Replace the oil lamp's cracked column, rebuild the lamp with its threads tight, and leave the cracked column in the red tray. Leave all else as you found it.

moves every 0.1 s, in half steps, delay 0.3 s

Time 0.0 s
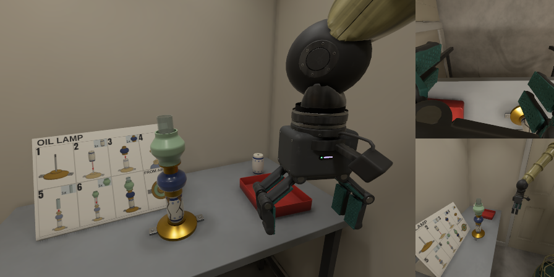C518 R539559310500600499400500497112e601413255

hold
B502500505
B507500517
B514500534
R495502502 B520501549
B525501560
B527502565
R498500499 B528502568
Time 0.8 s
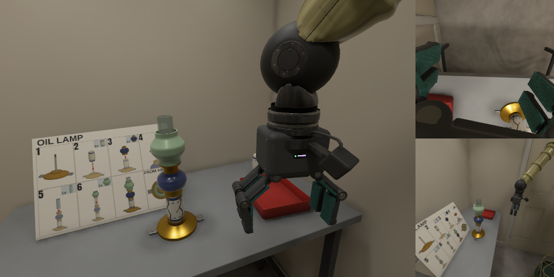C518 R528558312500600499400500490112e595413260

B527502563
B524501555
B519501543
R503498500 B512500528
hold
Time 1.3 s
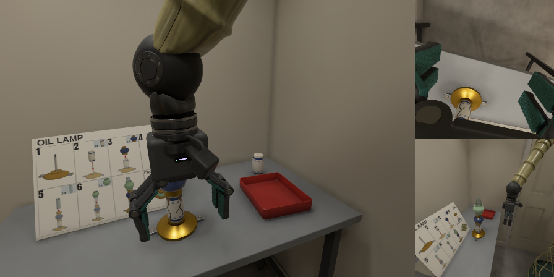C518 R488559313501600499406501467112e566413279

R506498500
hold
hold
hold
hold
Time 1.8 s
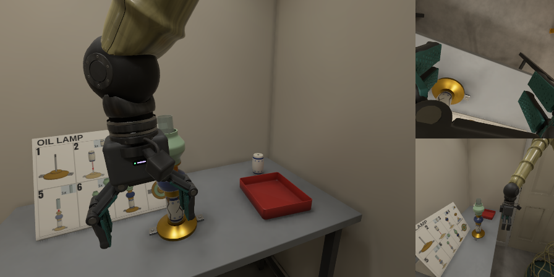C518 R478558312501600500408500461112e555413284

hold
hold
hold
R500488500500506500500
R500472500500514500500
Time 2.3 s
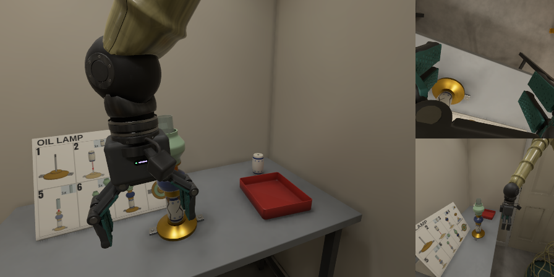C518 R478559312501600499408500461112e555413284

R500452506500526500500
R499434513500534500500
R498418526500538500500
R499412537500538500500e526472472
R498414550500540500500e523480480
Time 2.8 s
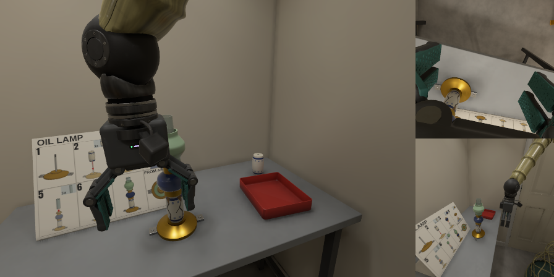C518 R478551313501600500403500474112e557410281

R499420561500540500500
R498428571500538500500
R497434578500538500500
R498444585500538500500
R497452589500538500500
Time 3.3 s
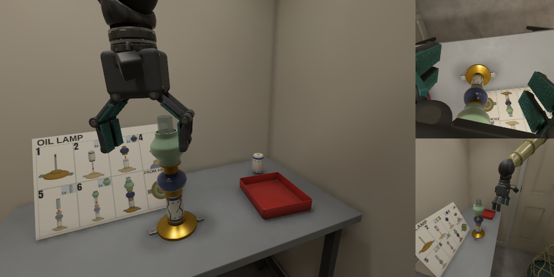C518 R477528326500600500401500511112e562403273

R496460594500538500500e481522524
R496468596500538500500e477528531
R498480595503538500500e472530531
R497492587503538500500
R496506570501532501500
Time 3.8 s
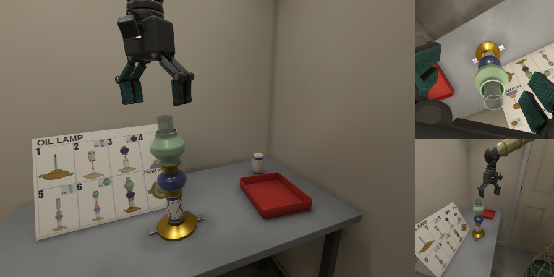C518 R477515350500600499411500545112e559406276

R500518551500522500500
R502522531501512499500
R499518513503506500500
R499510501
R500502500
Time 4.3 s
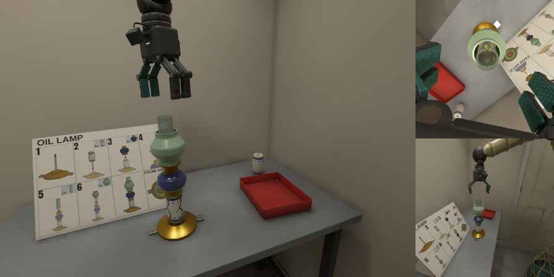C518 R477515369500600499427501568112e552414285

hold
hold
R495504490500506500500
R491512483500514500500
R491536486500526500500
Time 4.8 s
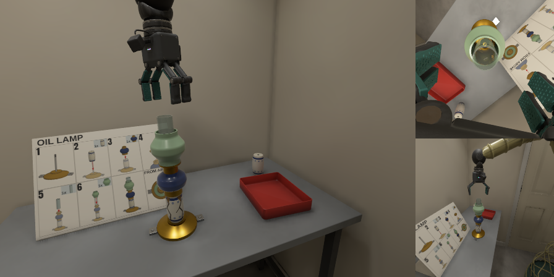C518 R477517370500600500428500570112e551416285

R496560496500534500500
R500580500500538500500
R501586501500536500500e468526509
R499578499500530500500e472528513
R500562500500522500500
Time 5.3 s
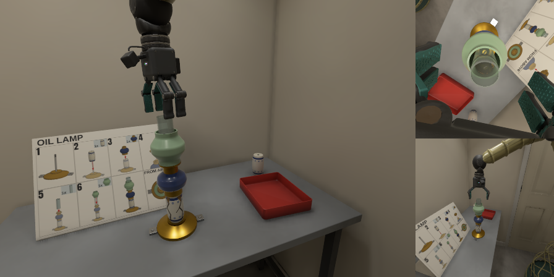C518 R475527368500600500445500583112e546417284

R500542500500514500500
R501526499
R501512499501502501500
hold
hold
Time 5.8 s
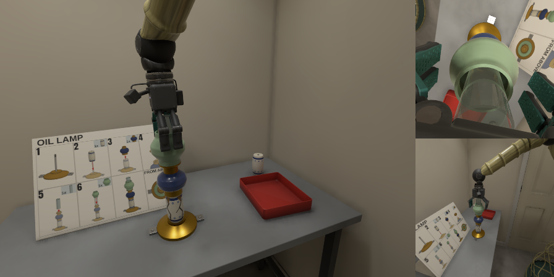C518 R475544368500600500464501593112e539424286

R499498499500500500472
hold
hold
hold
hold
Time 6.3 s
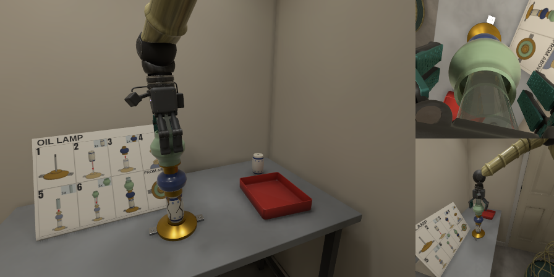C518 R475545368500600500465500594102e538424286

hold
R500488500500502500494
R500472500500506500500
R500450500500510500500
R500434500500514500500
R500426500500514500500
R500424497500514500500
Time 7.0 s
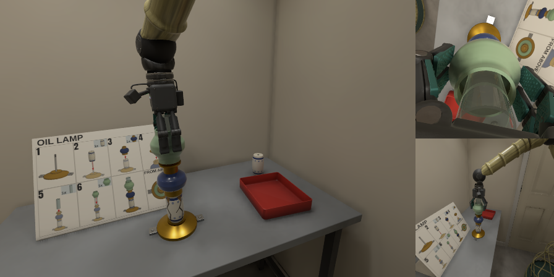C518 R475542368500600500467500594088e539423285

R500426497499516499500
R500424500499516499500e508480480
R500426500500516500500e510482483
R503426503500516500500
R510436509500516500500
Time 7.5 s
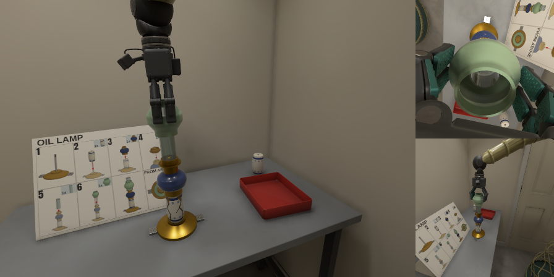C518 R475523368500600500480500598088e540417278

R518450522500514500500
R533478535500514500500
R545508549500516500500
R551540554500516500500
R549564556500516500500
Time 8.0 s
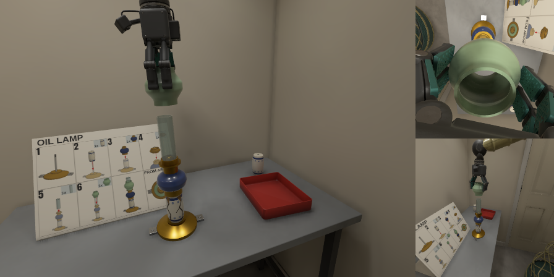C518 R477505370500600500494500600088e542413274

R545578549500516500500
R542586543500516500500
R537592539503514500500e501534544
R533596535503514500500e499536543
R527596530501516499500e493540540
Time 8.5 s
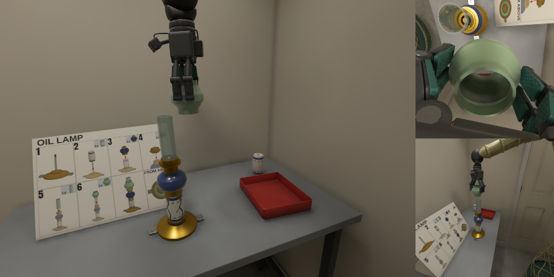C518 R490517384500600499509501600088e545418284

R522598526500516500500
R521600522501516501500
R518600519501514501500
R515602516501514499500
R513604512501516499500
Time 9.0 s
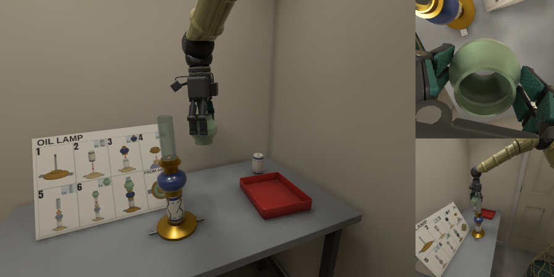C518 R498543393500600499524501597088e544429296

R508604510501516501500
R507602507501516501500
R506598505500516500500e486558530
R503590503500514500500e489554527
R500576503503512500500e488546519
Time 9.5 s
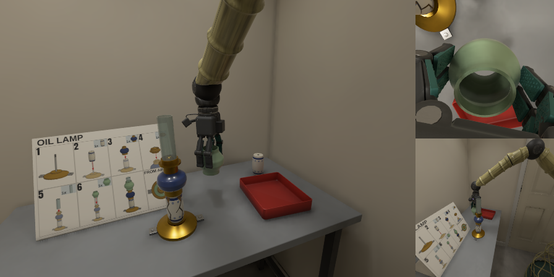C518 R502571397500600499538500593088e540444306

R500560500503508500500
R500540497500504500500
R499524499500502500500
R500510500
hold
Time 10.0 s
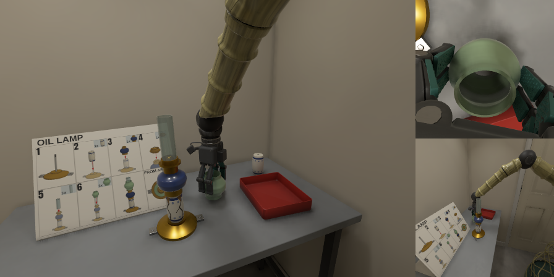C518 R503594398500600500549500587088e536458312

hold
R501502499500500500519
hold
hold
hold
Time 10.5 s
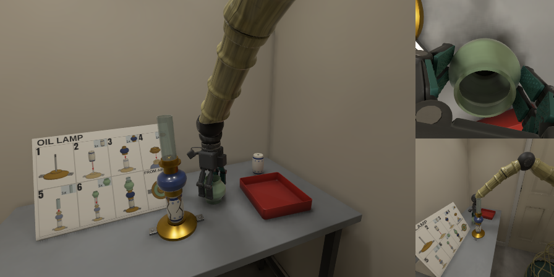C518 R503597398500600500549500587088e536460313

R500492500
R500480500
R499458499500496500500
R499434499500494500500
R499414499500494500463
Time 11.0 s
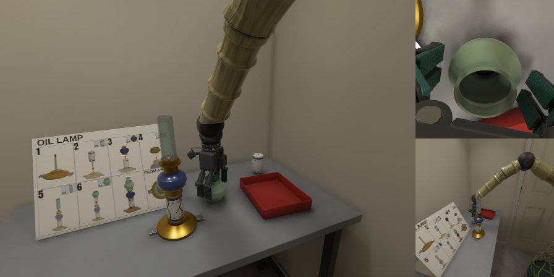C518 R504597398500600500549500587107e536460313

R499400499500494500500
R496394496500494500500
R494392492500494500500
R491392489499492499500e518444468
R489392488499492499500
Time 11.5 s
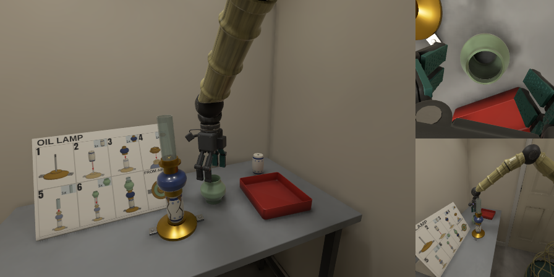C518 R503579398500600500545500589093e538448307

R485394484499494499500
R479396478500494500500
R475398472499494501500
R471400466497494500500
R464406462499492499500
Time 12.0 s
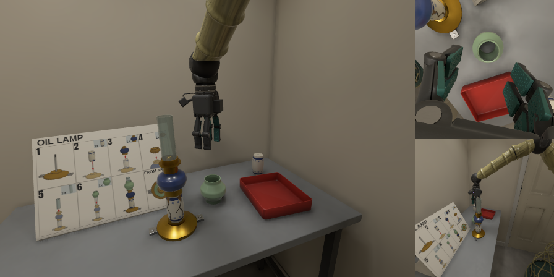C518 R501549395500600500540500592070e541433297

R454414453500492500500
R446426443500494500500e491466451
R440442435499494499500e501468460
R436468431499492499500e503476470
R434496430499492501500e494486473
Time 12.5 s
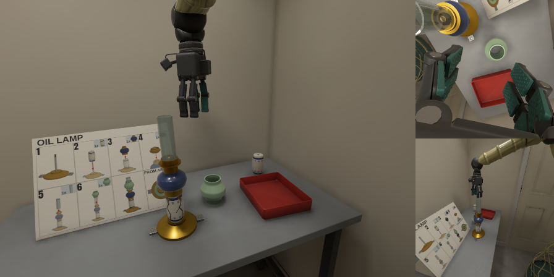C518 R492523385500600500533500594070e540421284

R449524446499494501500e503496494
R475544474500494500500e509506517
R496558496499494501500
R501560501499496501500
R500550500
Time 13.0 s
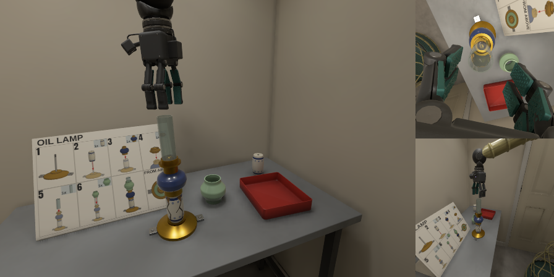C518 R476517368500600501527499596070e540415276

R499536499500498500500
R500520500
hold
hold
R500498500500500500463
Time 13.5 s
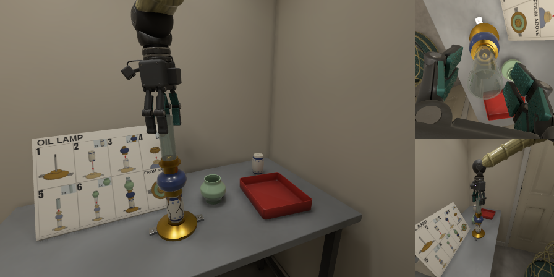C518 R475531368500600500524500597070e539419280

hold
hold
hold
hold
hold
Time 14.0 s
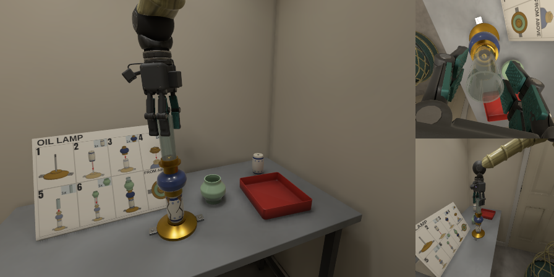C518 R475532368500600500524500597044e539419281

R499486499500500500494
R499470499
R501446499
R504434498
R514442496
R527466494e526478492
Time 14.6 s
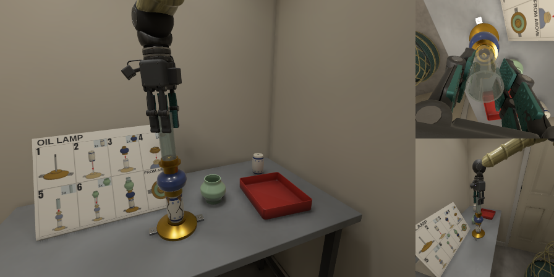C518 R475529368500600500524500597037e539419280

R542500495
R554534495
R558564493
R559582491
R558592490e515506522
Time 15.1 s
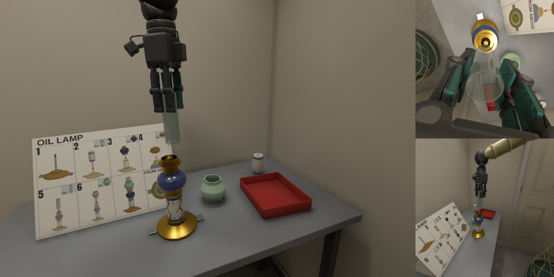C518 R481519367500600500524500597037e545413276

R556596492e514512529
R552598493e507518534
R549600493e503524535
R546600494e500528538
R545602492e499532540
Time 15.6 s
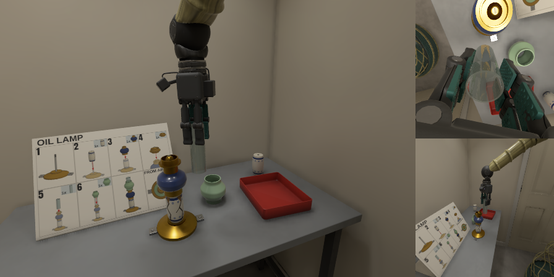C518 R496541365500600500524500597037e550413281

R544598494e499536543
R539594492e499538543
R525580496e495538536
R510564498e486536528
R500544500e487526518
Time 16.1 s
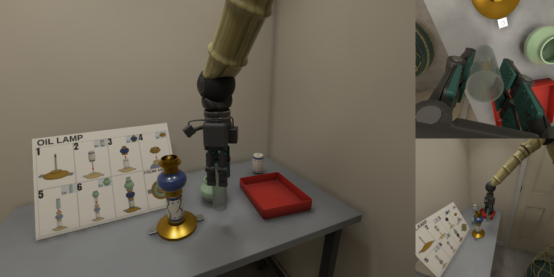C518 R509568363500600500524500597037e550422292

R499528499e491518513
R499512499e497508506
hold
hold
R500500500
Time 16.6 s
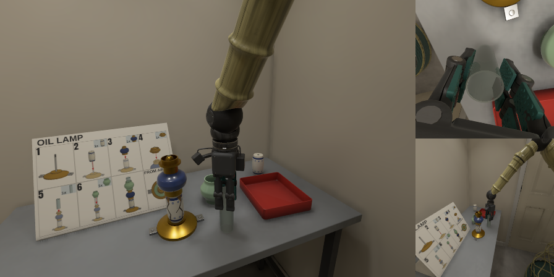C518 R512584362500600500524500597037e548430299

hold
hold
hold
R500500500500500500526
hold
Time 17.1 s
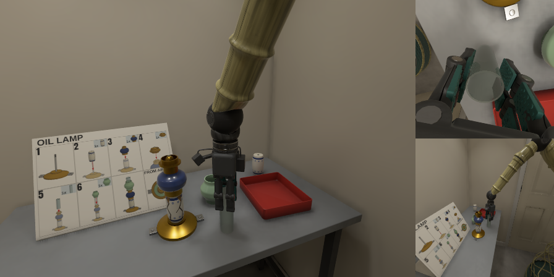C518 R512584362500600500524500597037e548430299

hold
hold
hold
hold
R499496499
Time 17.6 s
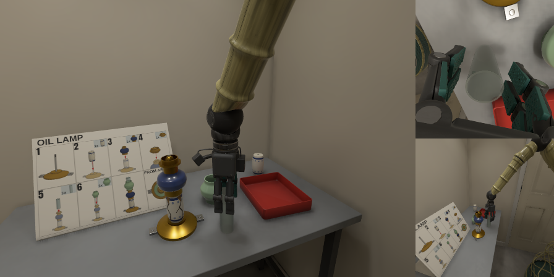C518 R512584362500600500524500597063e548430299

R499486499
R499468499
R500442500
R497420500500500500540
R486406501e515454460
R470402503e511458458
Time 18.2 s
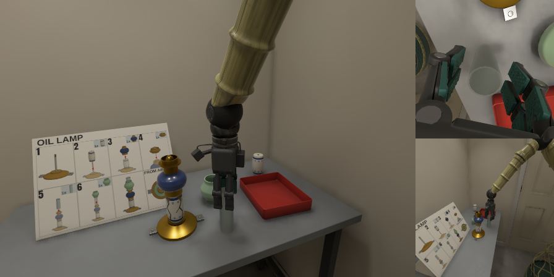C518 R512580362500600500524500597063e549428298

R454404506e498468460
R441414509e486480465
R427424509e476494473
R417434511e468504482
R411450511e460516491
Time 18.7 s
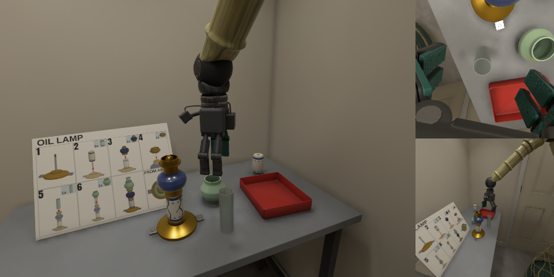C518 R505555364500600500524500597103e551417287

R410472513e455526499
R413500513e452538508
R431528510e457542515
R463558505e470540521
R490580502e479538527
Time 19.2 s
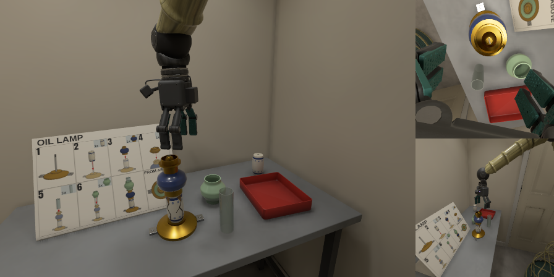C518 R482541367500600500524500597103e542419283

R501590501e483538528
R501588501e483538528
R500574500e485534522
R501556499e488528516
R501536499e493518510
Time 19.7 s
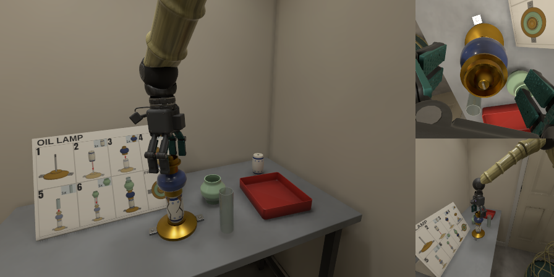C518 R475560368500600499524501597103e533430288

R501522499
hold
hold
hold
R499500499
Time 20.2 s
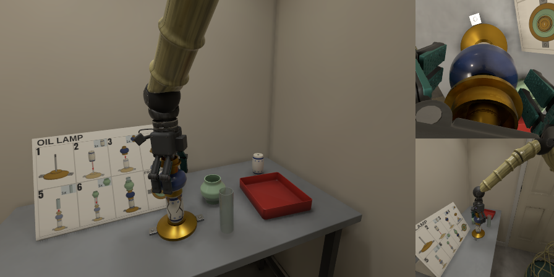C518 R475571368500600500524500597103e531437293

hold
R500500500
hold
R501498499500500500472
hold
hold
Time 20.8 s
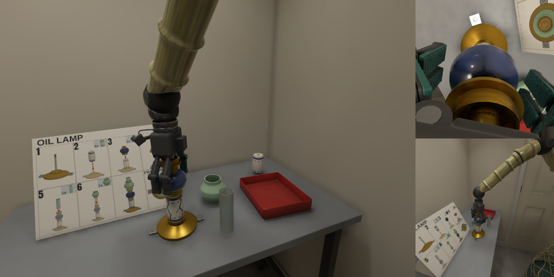C518 R475571368500600500524500597103e531437293

hold
R500502500500498500500
R500502500501464499493
R500500500501422499504
R500500500500398500500e552502544
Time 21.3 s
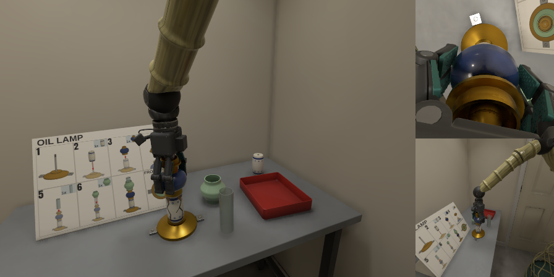C518 R475571368500600500524500597080e531436293

R500500500500394500500
R500500500500394500500e559508548
R500500500500394500500
R500500500500392500500
R500500500500394500500e556520545
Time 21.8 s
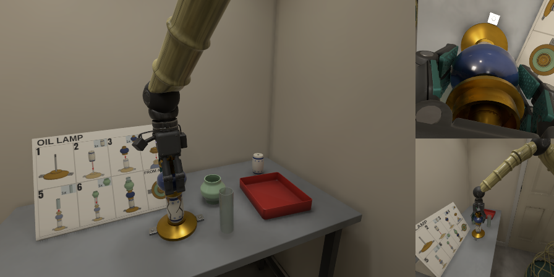C518 R475571368500600500457500590080e540437300

R497500500500394500500
R497500500500394500500
R497500500500394500500e550530543
R499500501499394499500
R499498501499394499500
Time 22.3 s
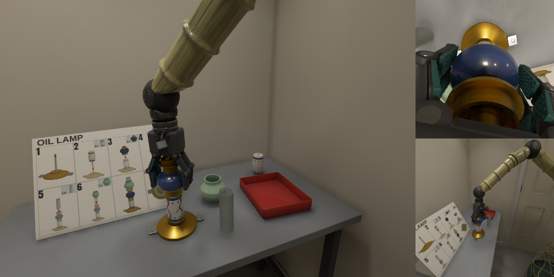C518 R475571368501600501401501512080e554441312

R497498500500394500500e543534536
R497498500500396500500
R497498500500394500500
R497498500500394500500e537536528
R497498500500394500500
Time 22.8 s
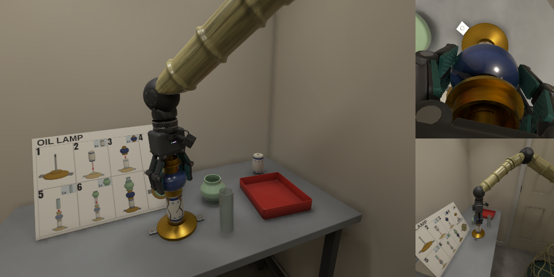C518 R475571368501600500436500423080e567449322

R497498500500394500500
R497498500500394500500e529538524
R497498500500394500500
R497498500499394501500
R499498499499396501500e524536519
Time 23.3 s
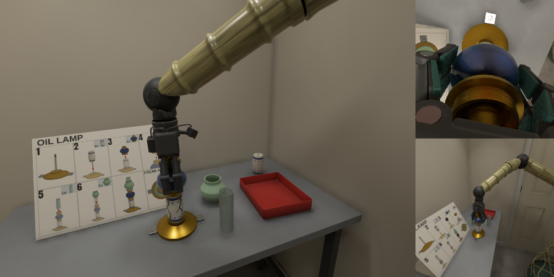C518 R475571368501600500530500405080e575458329

R499498499500396500500
R499498499500394500500e516534515
R499498499500396500500
R499498499500430500500
R499498499500472500500
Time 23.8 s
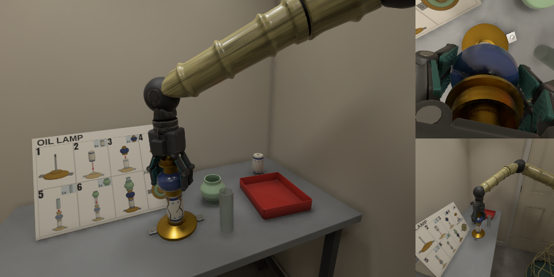C518 R475571368500600500596500473080e582467334

hold
hold
R499498499500500500512
hold
hold
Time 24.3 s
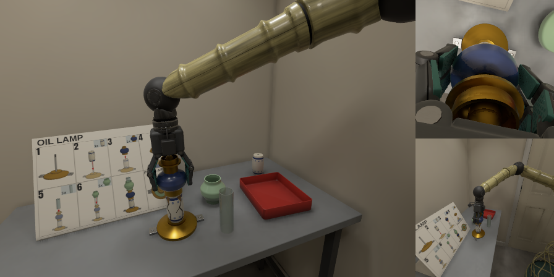C518 R475571368500600500597500525080e584471335

hold
R500500500500504500500
R500500500500536500500e499496499
R499500499500578500500
R499500499500600500500e485476489
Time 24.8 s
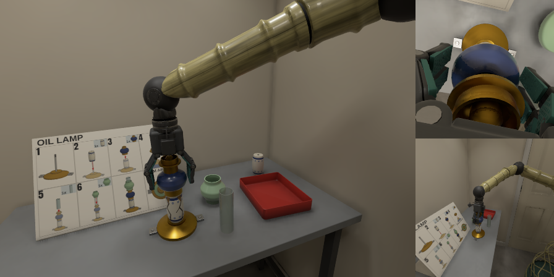C518 R475571368500600500597500525093e584471335

R499498499500606500500
R501500499499606501500
R500498500499606501500e482468484
R500498500500606500500
R500500500500606500500e476468481
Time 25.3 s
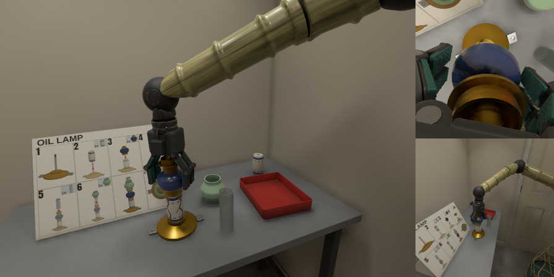C518 R475571368500600500591500458092e581466333

R499500499500606500500
R500500500500606500500e473468479
R500498500500604500500
R501500499500604500500
R499498499500606500500e466466472
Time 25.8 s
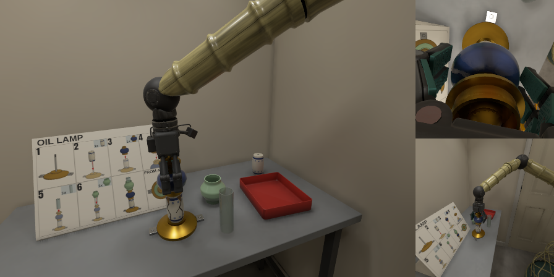C518 R475571368500600500513500401092e574457328

R500498500499606501500
R501500501499606501500
R500500500500606500500
R499498499500606500500e456472463
R499498499500606500500
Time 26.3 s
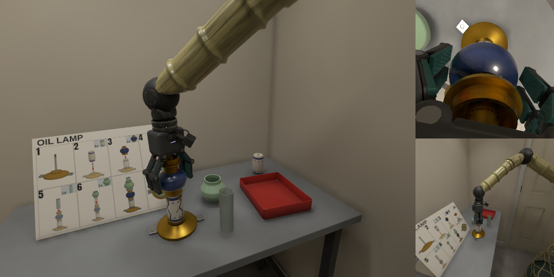C518 R475571368500600500424500435092e566448321

R503500500500606500500
R500500500500604500500e451478461
R499500499500604500500
R500500500500604500500
R500500500500606500500e450490457
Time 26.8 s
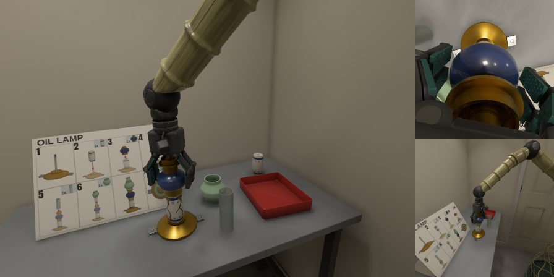C518 R475571368500600500404500529092e553440310

R499498499500606500500
R501498499500604500500
R500500500500602500500
R500500500500570500500
R500500500500528500500
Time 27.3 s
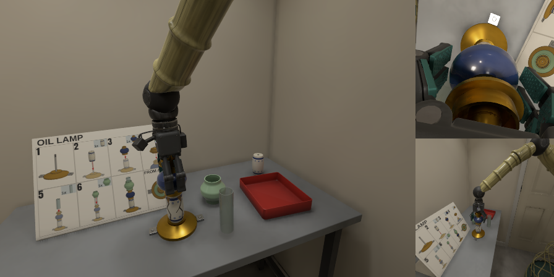C518 R475571368500600500473500596092e539437299

hold
R500500500500498500483
R499498499
hold
hold
